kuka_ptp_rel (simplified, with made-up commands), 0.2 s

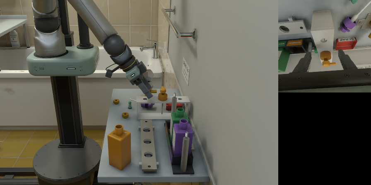R joints -18 45 34 111 28 7 -78, 380 468 122, 0 57 -82, -100 0 0, 68. Torso joints 520. Camera 1324 417 572, -90 1 -44, 1 100 0

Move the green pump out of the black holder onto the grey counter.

PTP_REL {A1 -1.37, A2 2.13, A3 -0.58, A4 -1.46, A5 -0.35, A6 -0.99, A7 0.14}
